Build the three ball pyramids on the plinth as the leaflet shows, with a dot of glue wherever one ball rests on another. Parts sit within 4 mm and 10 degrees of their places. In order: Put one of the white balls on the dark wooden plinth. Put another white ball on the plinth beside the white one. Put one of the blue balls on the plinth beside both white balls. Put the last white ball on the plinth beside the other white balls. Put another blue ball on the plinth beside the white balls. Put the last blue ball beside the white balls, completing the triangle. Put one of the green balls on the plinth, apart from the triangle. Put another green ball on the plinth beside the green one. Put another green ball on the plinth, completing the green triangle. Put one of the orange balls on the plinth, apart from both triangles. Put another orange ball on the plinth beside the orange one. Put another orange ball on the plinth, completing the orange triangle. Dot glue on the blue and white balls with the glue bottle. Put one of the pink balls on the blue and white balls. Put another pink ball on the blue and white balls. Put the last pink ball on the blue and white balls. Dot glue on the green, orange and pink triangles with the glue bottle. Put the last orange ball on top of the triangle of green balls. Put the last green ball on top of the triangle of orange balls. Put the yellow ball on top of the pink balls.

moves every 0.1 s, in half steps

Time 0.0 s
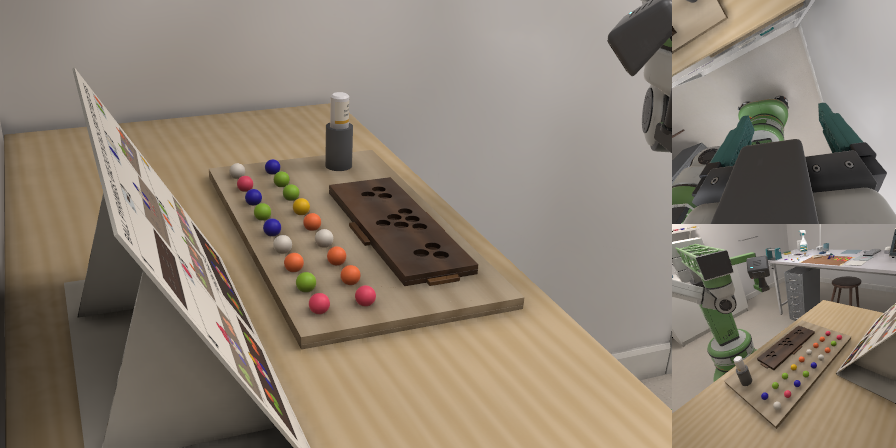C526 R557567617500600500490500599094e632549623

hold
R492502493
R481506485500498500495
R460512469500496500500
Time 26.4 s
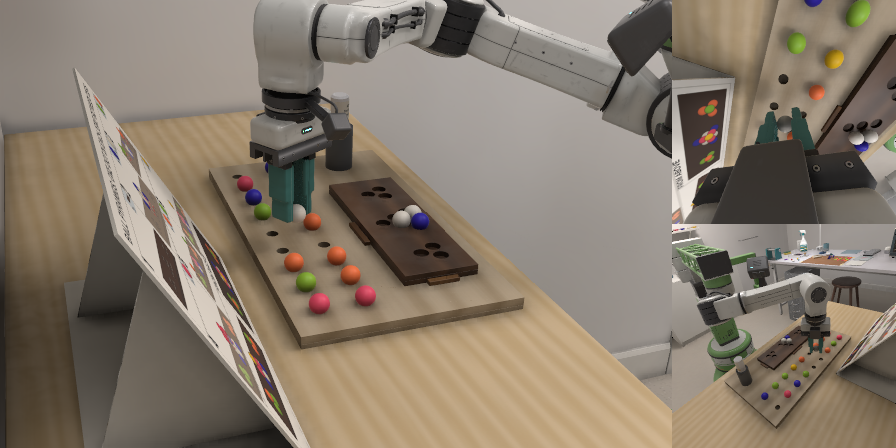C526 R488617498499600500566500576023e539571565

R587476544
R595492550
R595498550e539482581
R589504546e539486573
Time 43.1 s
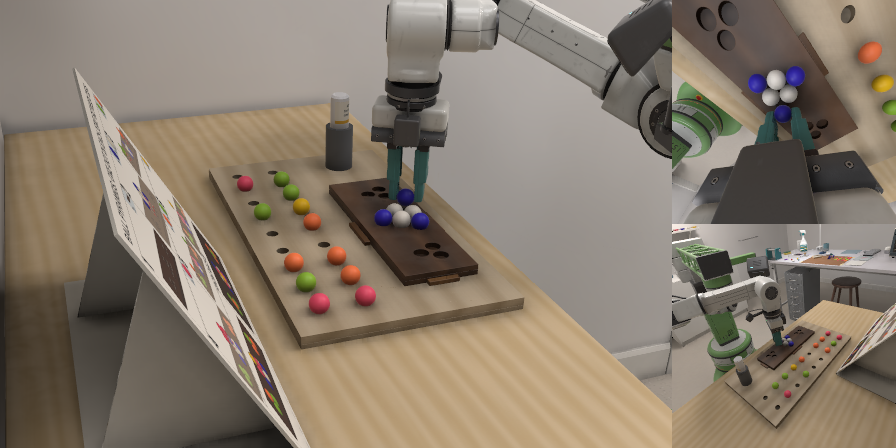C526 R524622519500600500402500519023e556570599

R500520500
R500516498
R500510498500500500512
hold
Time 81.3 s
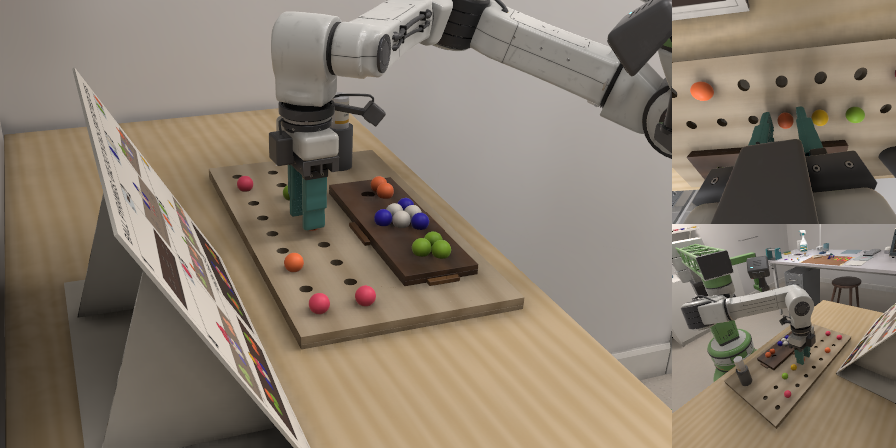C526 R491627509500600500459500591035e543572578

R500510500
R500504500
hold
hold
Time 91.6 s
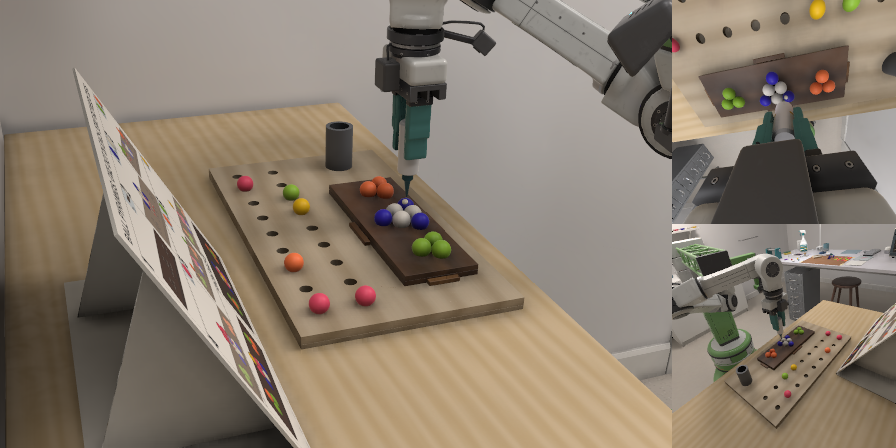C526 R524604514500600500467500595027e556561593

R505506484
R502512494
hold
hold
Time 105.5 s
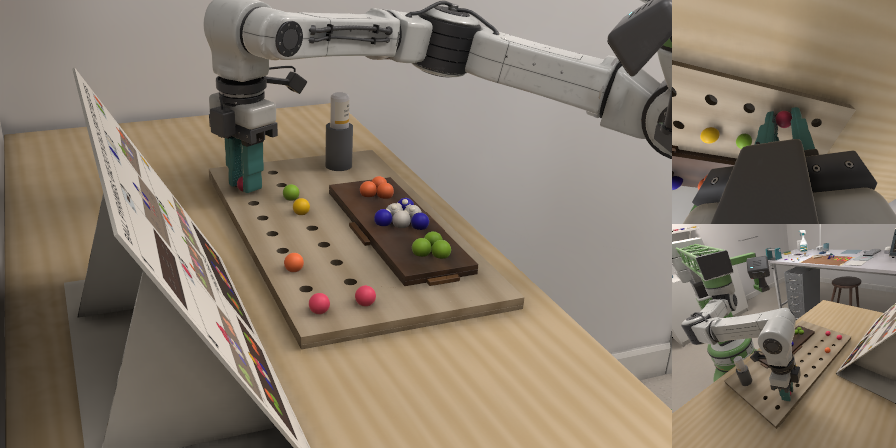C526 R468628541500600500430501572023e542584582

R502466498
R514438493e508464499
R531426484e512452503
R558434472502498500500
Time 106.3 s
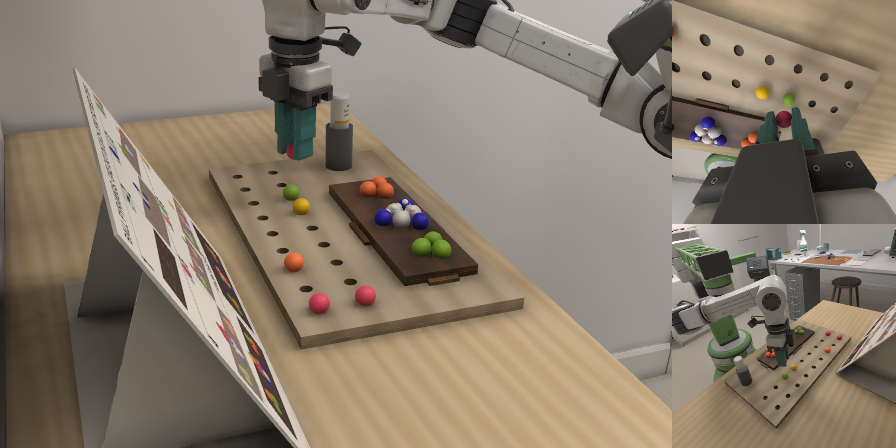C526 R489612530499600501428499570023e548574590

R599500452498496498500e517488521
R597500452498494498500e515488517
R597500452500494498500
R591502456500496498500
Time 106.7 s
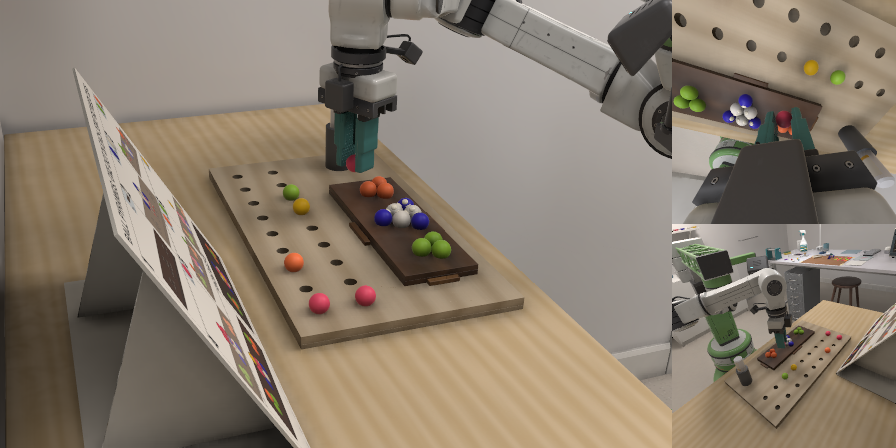C526 R509612520499600501426499567023e551571593

R581506461498496498500
R560508470
R540512479
R519512489
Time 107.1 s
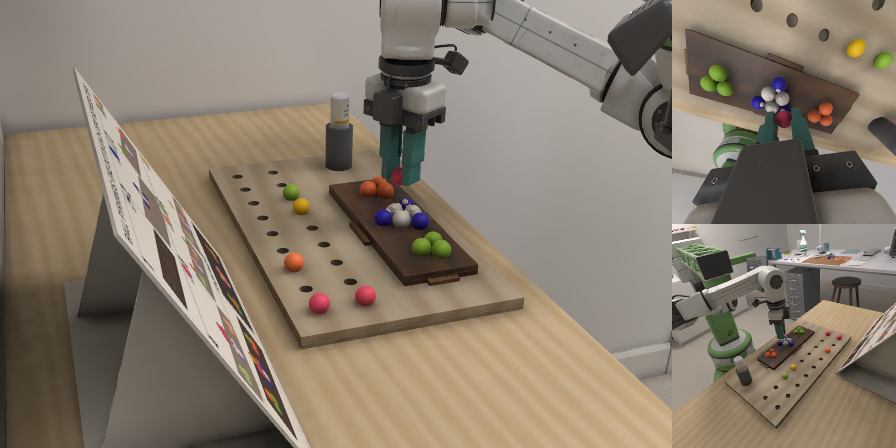C526 R522614514500600500425500566023e552570593

R508508497
R502504500
hold
hold
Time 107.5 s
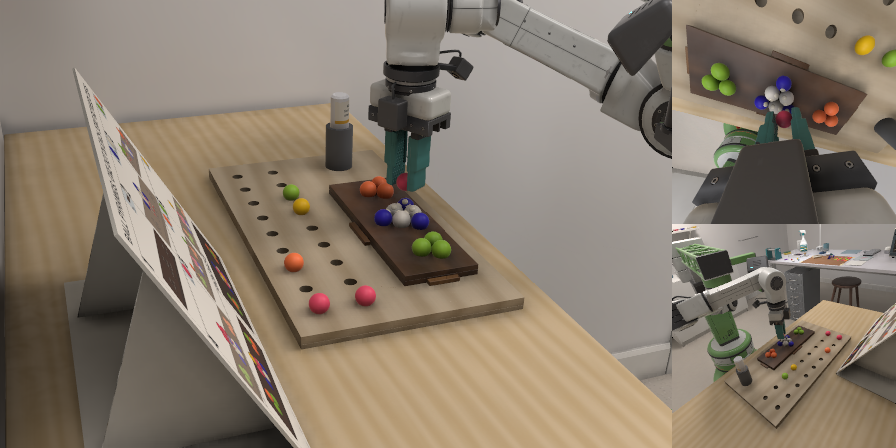C526 R523615513500600500425500566023e551571593

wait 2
R500510498
R500520498e500502500
R502524500e500506502
R502522500
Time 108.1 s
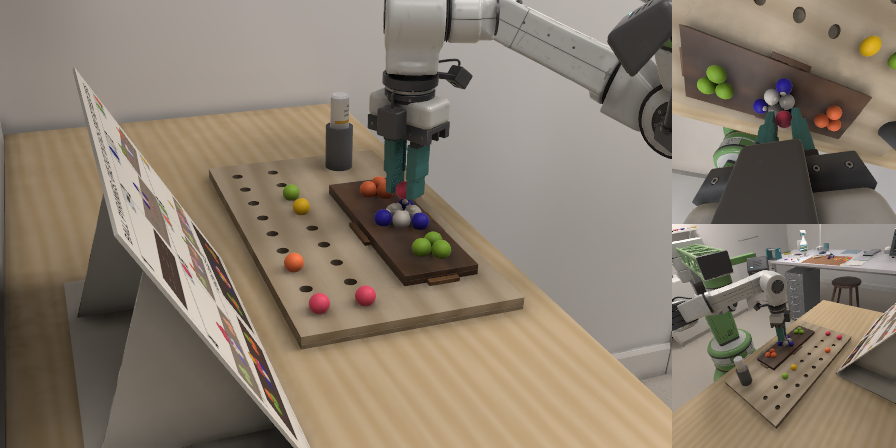C526 R523618513500600500425500566023e551572594

R500516500
R500508500500500500512
R500504500
hold
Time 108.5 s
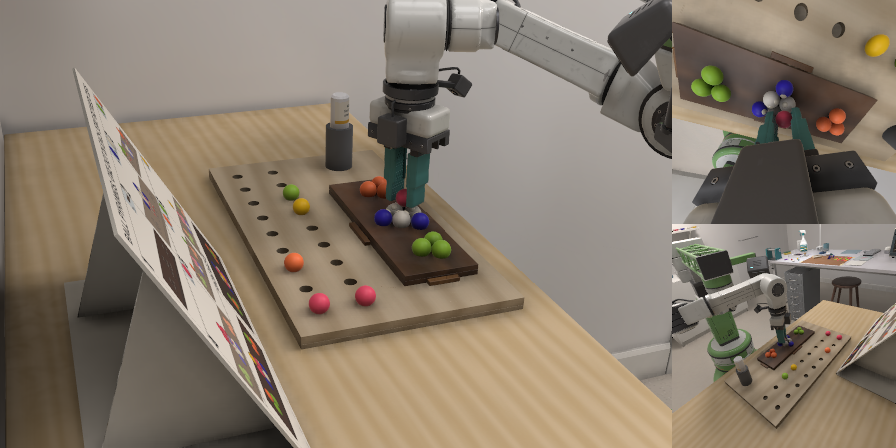C526 R523621513500600500424500566023e551573594

hold
hold
hold
hold
hold
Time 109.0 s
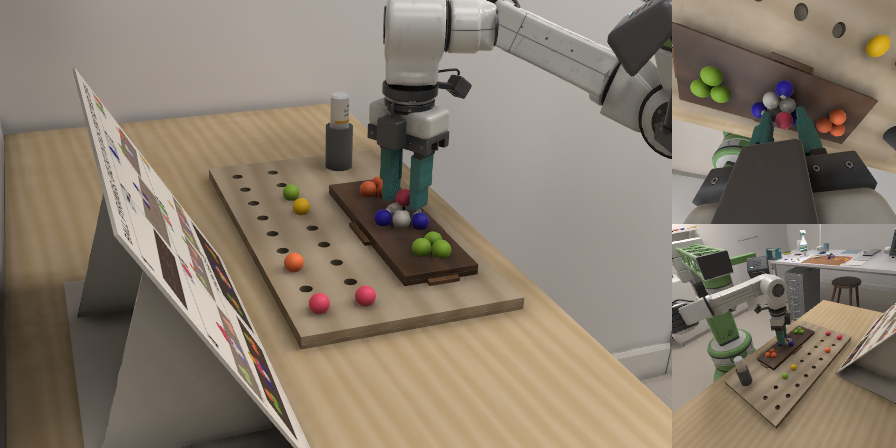C526 R523621513500600500425500566035e551573594

R500484500
R500470496
R492462469500498500500
R484464441500494500500
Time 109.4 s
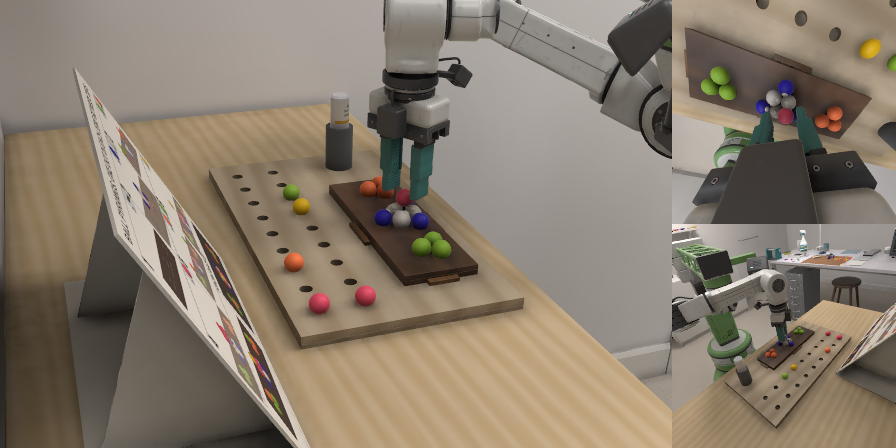C526 R523616511500600500424500565035e550571591

R479476422502482500500e465484424
R477488416500474500500e463494417
R474496408500472502500e464502411
R472500402500474502500e466506404
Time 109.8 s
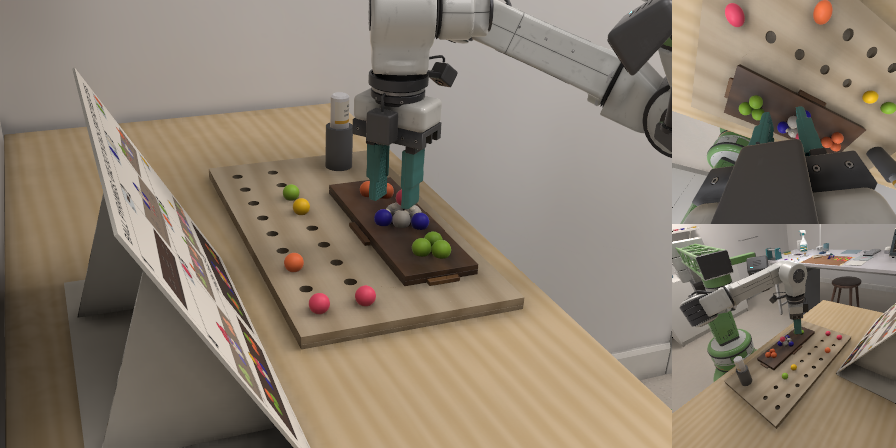C526 R518613493500600500415500552035e542569574

R473500400500476500500e473508400
R474500402500476500500e478510402
R476502414498472502500e484510413
R481506429498472502500
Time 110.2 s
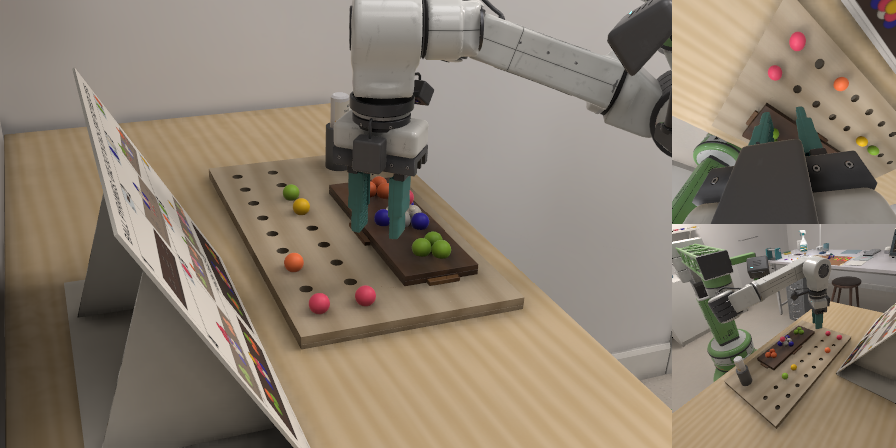C526 R512613473501600500406500535035e537571553

R482520437500482502500
R484532443
R489534461
R493530482
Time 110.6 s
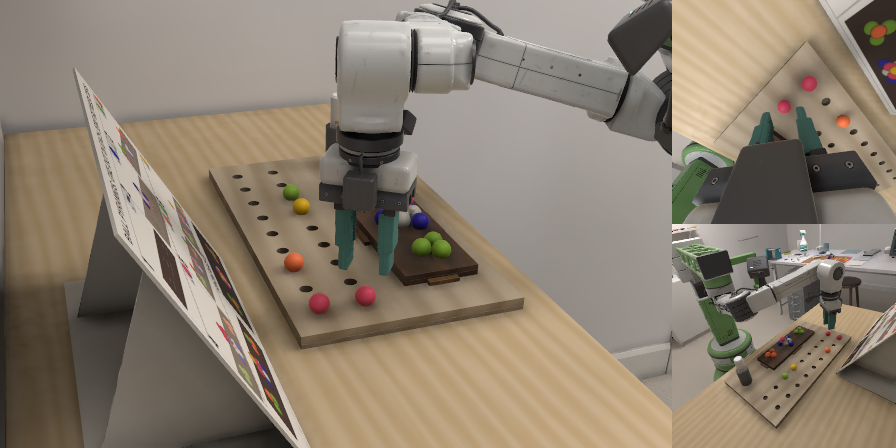C526 R509618462500600501404500528035e536575541

R498520494
R500510498
hold
hold
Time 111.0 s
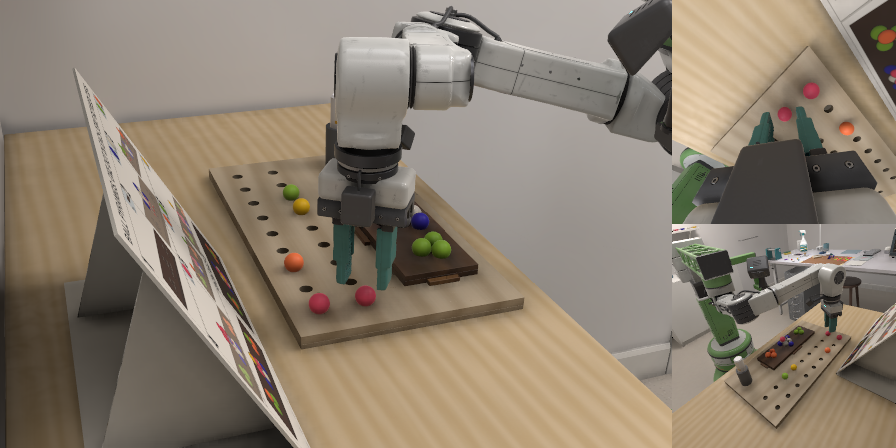C526 R508621461500600500404500528035e535577541

hold
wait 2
R502512500
R502524500e498508504
R500530500e498510504
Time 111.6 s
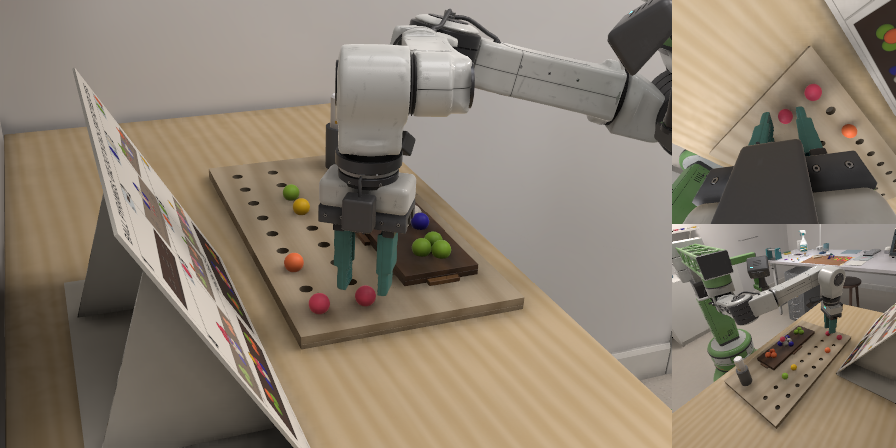C526 R508624461500600500404500528035e535578541

R500526500500500500485
R500518500
R500510502
hold
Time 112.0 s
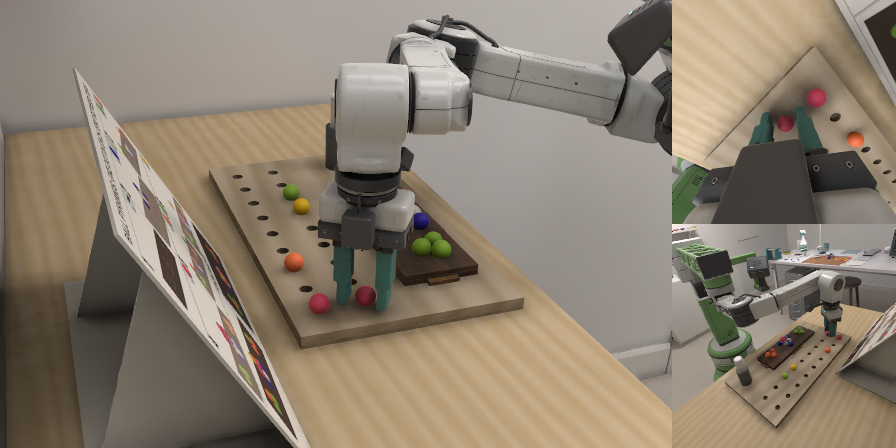C526 R508628461500600500404500528031e535580542

hold
hold
hold
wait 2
R500484500
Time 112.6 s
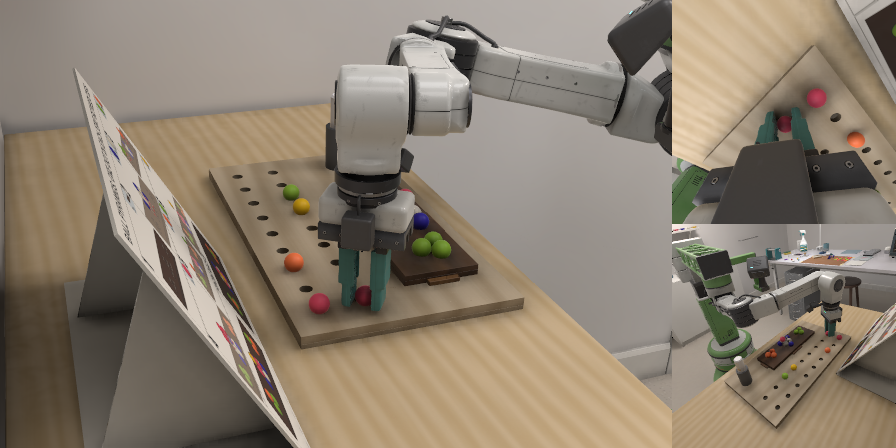C526 R508628461500600500404500528023e535580542

R502466502
R505440510
R510424527e511456521
R520430555500498500500e511458549
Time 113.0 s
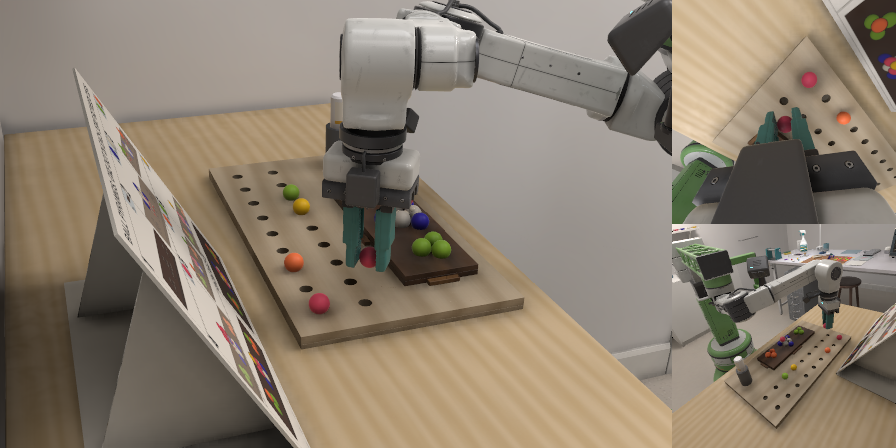C526 R510615465499600500404499528023e536575544

R529450578500494498500e513470579
R532476592500494498500e514486595
R536492599500494498500e515498601
R537498603500492498500e521502604
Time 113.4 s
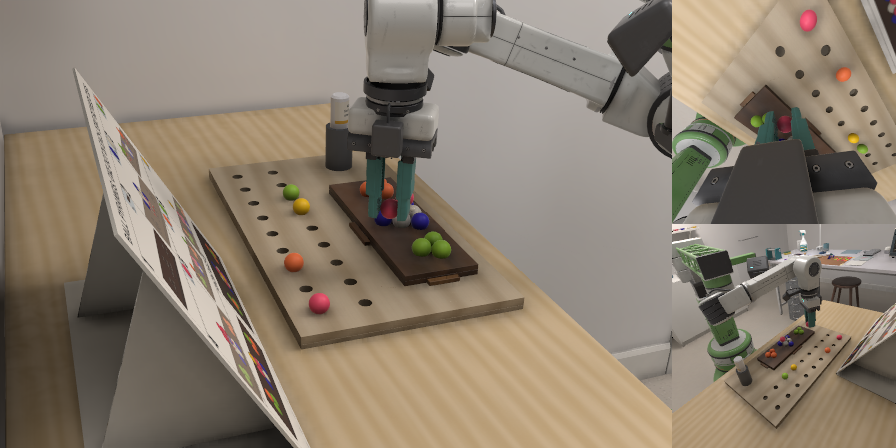C526 R517611484500600500403500523023e539571563

R537500601500492498500
R534506592502494500500
R529510580502496500500
R520514555
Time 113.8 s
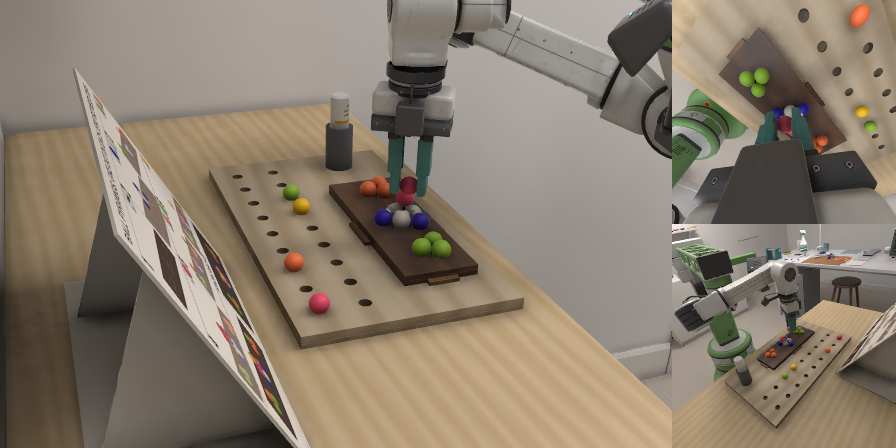C526 R524612502499600500402499519023e545572582

R512518535
R507516516500500498500
R502510506
R500504500
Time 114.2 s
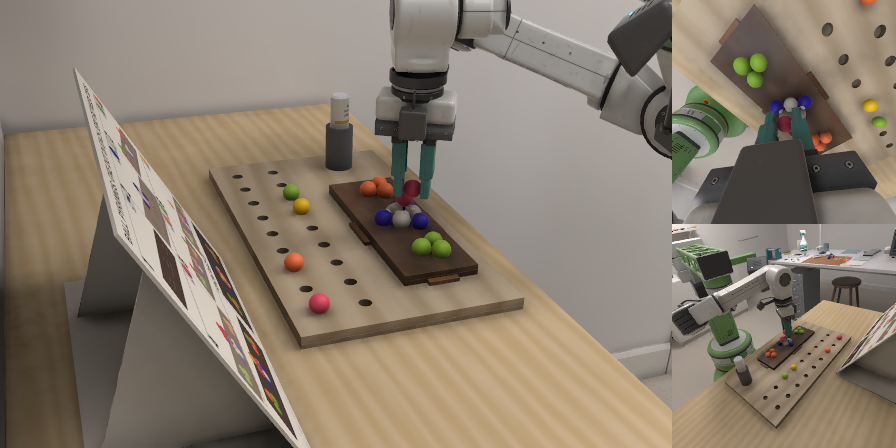C526 R525615506500600500402500519023e546575587

hold
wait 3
R502510498e500500502
R504520498e500504502
R502526498
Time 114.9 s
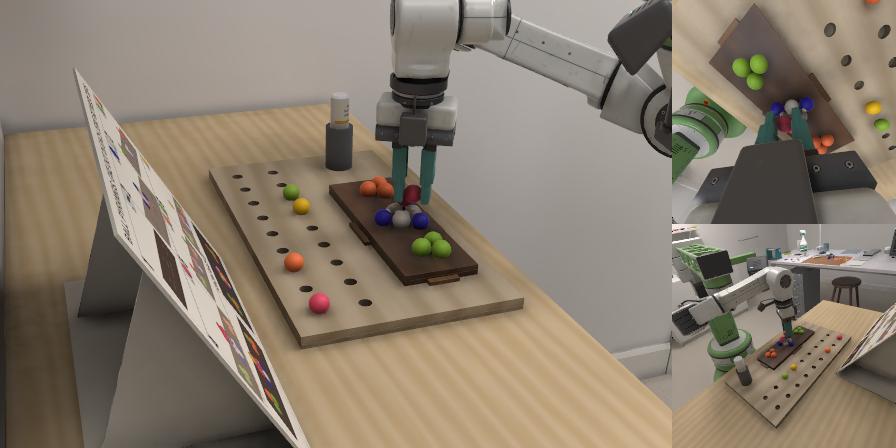C526 R525617505500600500402500519023e546575587

R500522500
R500516500
R500510502500500500512
hold
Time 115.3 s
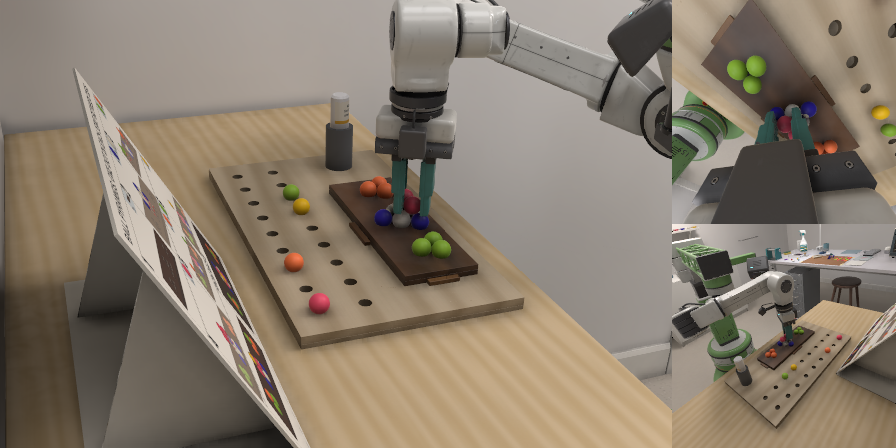C526 R525620505500600500402500519023e546578587

hold
hold
hold
hold
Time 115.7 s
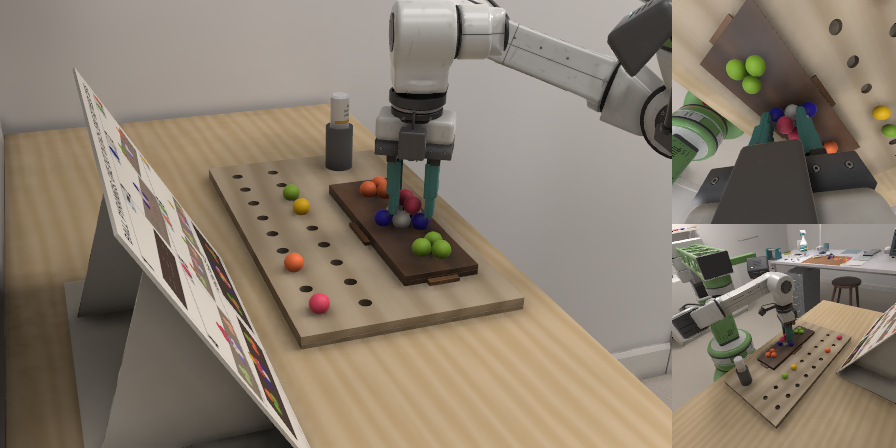C526 R525621505500600500402500519035e546578587

hold
hold
R500484500
R498470496
R484462473500502500500
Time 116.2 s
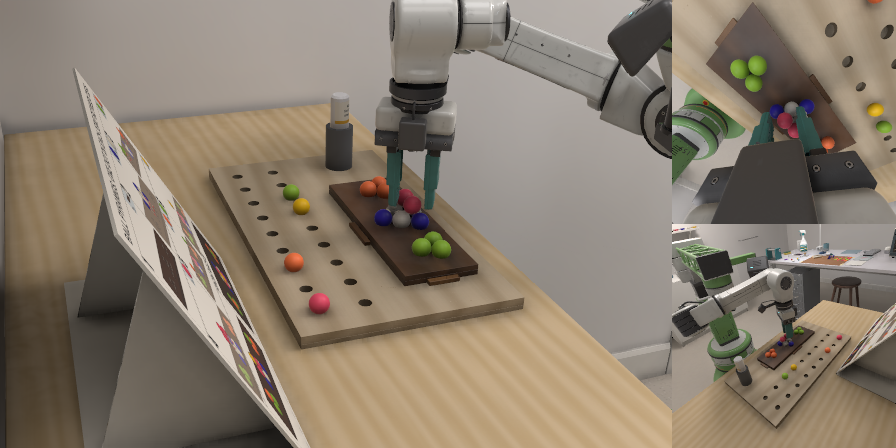C526 R524617505500600500402500519035e546576587

R471464452500506500500
R471476452500518500500
R476490462500530500500e491478461
R474498462500536500500
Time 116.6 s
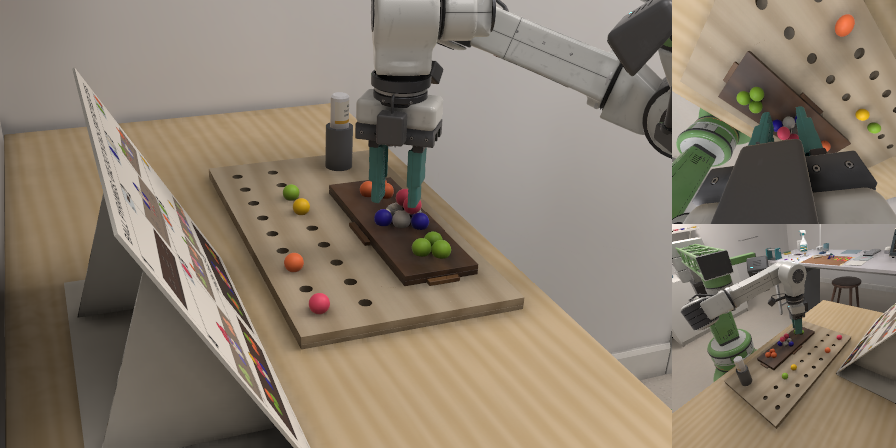C526 R518613495501600500406501535035e543572577

R473498456500536502500
R467500448500536502500
R462500441500536500500
R460500437500538500500
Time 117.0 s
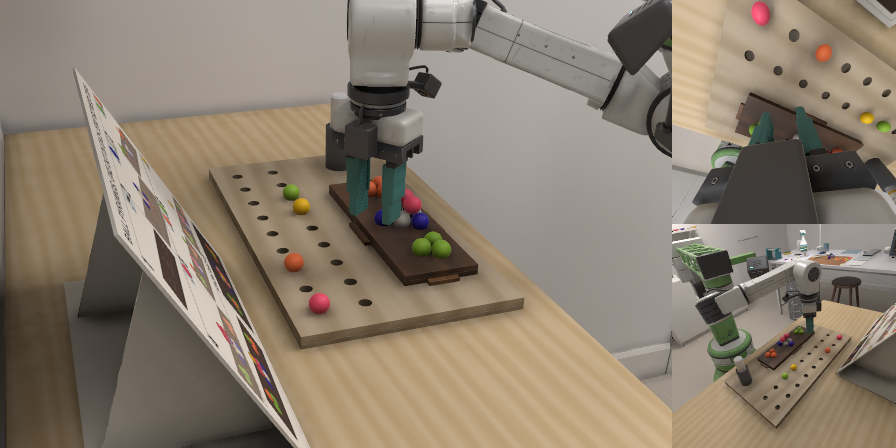C526 R511613484501600501419500558035e540570565

R460498437500538502500e493488429
R460498435498536502500
R462500439498536502500
R469500452500536500500
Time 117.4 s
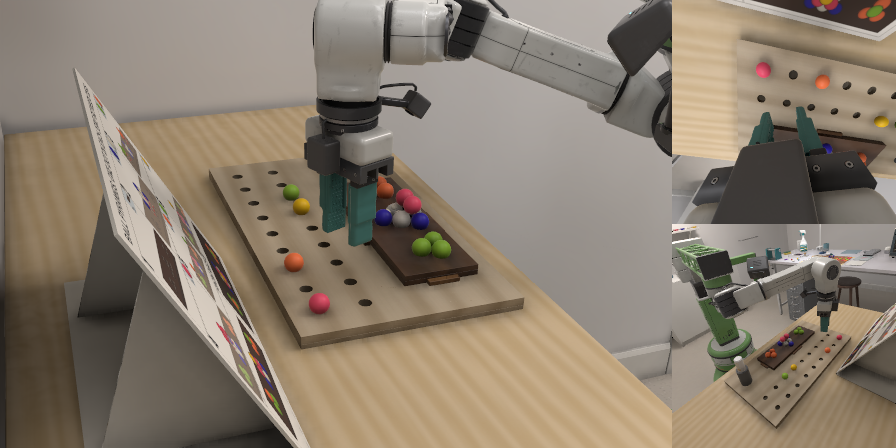C526 R503613471500600500438500578035e538569550

R476500464500536500500
R482502471500536502500
R482506471500532502500
R475516460500520500500
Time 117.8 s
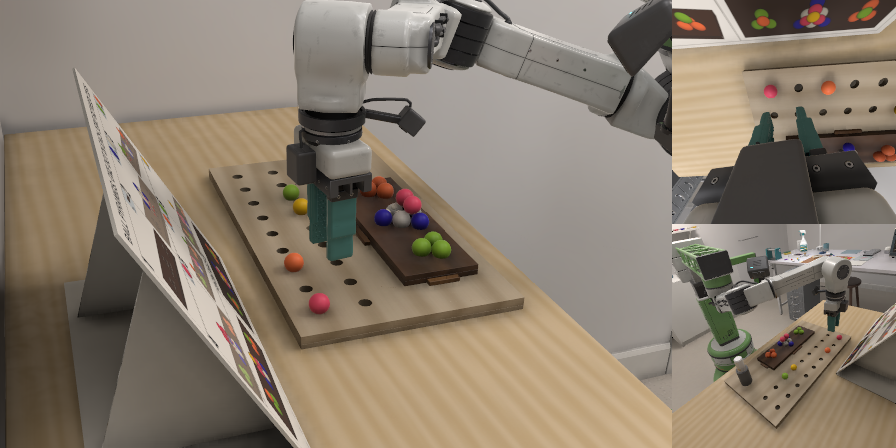C526 R498614464500600500458500591035e538569540

R469528452e500518436
R476536462e499520452
R489530481e499514482
R496522494
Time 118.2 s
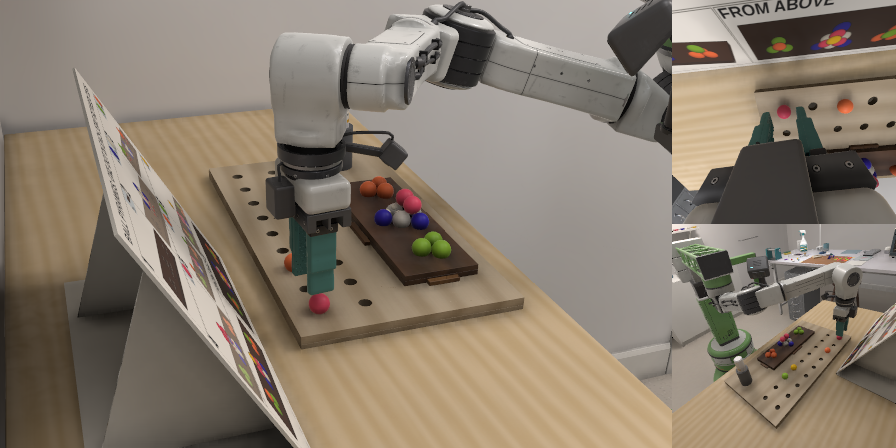C526 R494620458501600500460500592035e537573531

R500510498
R500504500
hold
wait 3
R500512500
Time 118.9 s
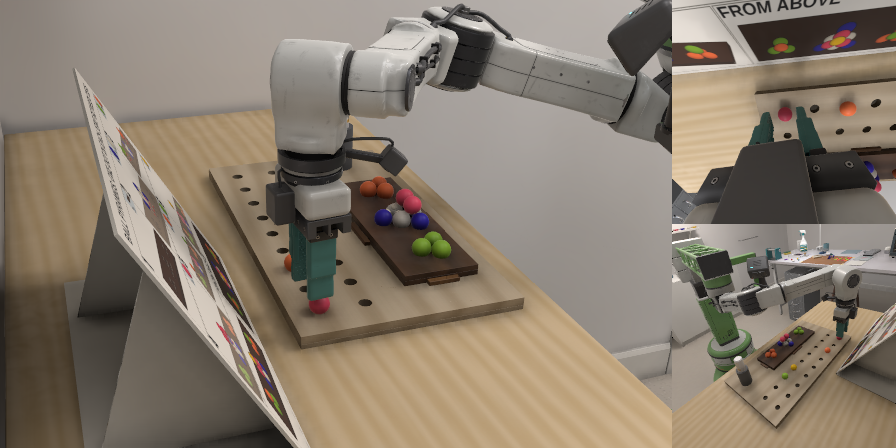C526 R494621457500600500459500591035e537574531

R500524500
R500530502
R500526500500500502485
R502520500
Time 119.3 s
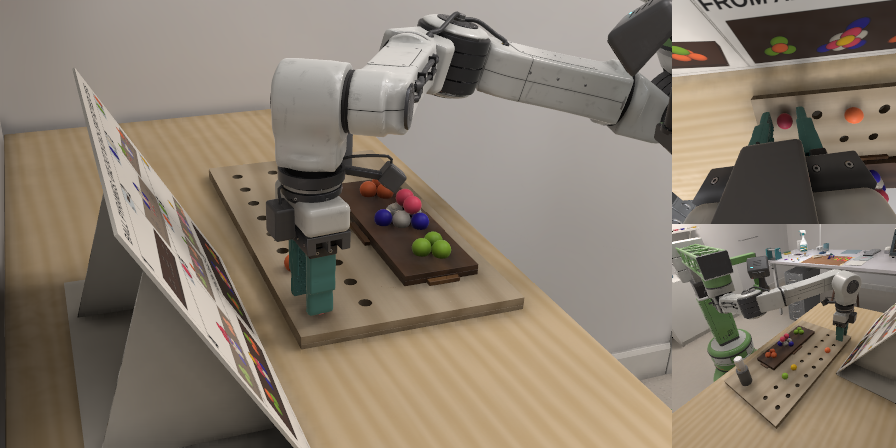C526 R494627457500600500459500591035e536577532

R502510500500500500500
R500502500
hold
hold
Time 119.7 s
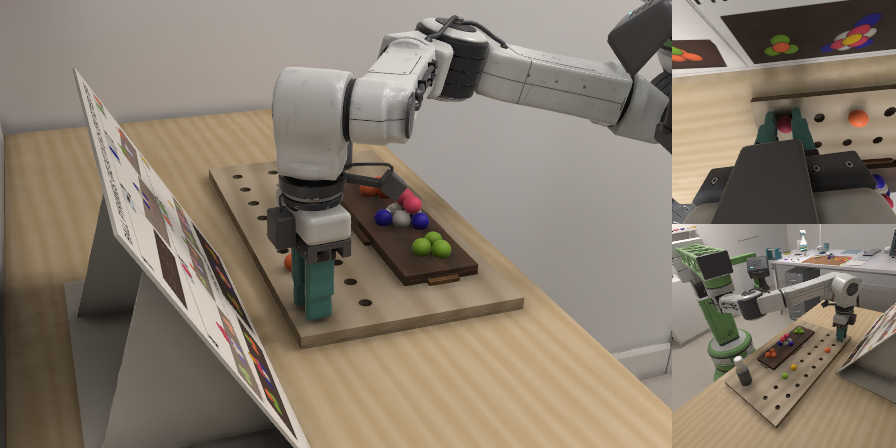C526 R494628457500600500459500591023e536578532

hold
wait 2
R500486500
R502468502
R505442510
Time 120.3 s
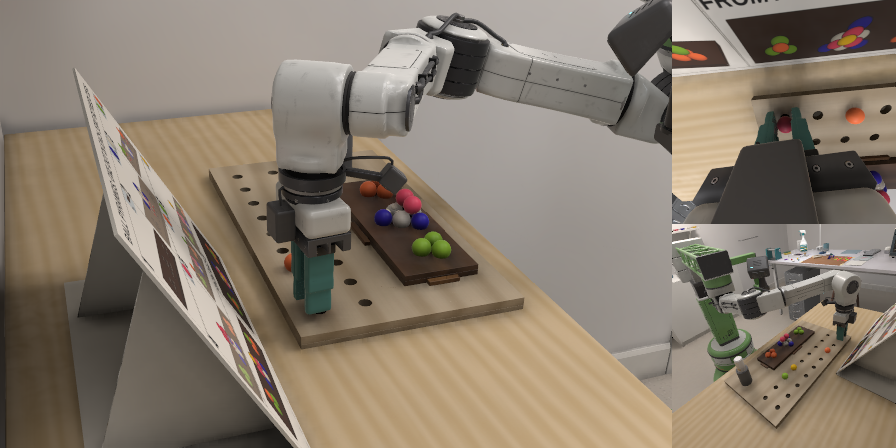C526 R494625457500600500459500591023e536576532

R511426523e511456519
R521430547500502500500e509452549
R531448572e507460581
R538474589500504498500e507474601
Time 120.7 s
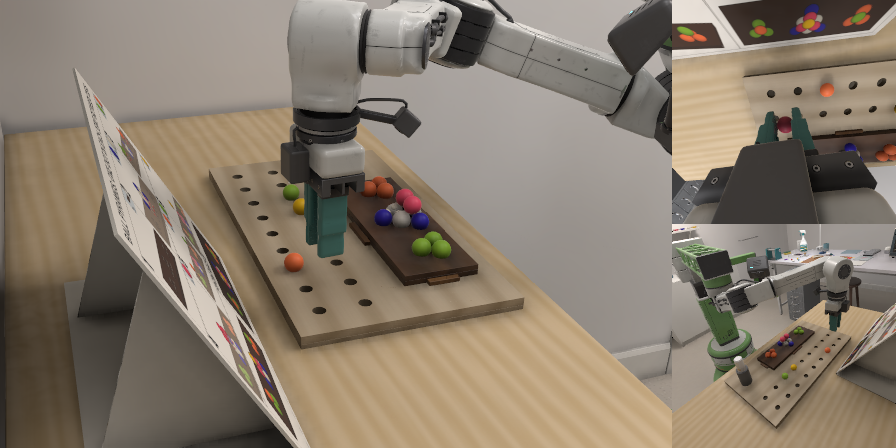C526 R498612467499600500460500592023e538567542

R544490593500506498500e511482607
R544498593500506498500e517486607
R544498595500506498500e523488606
R544500595500506498500e527490600
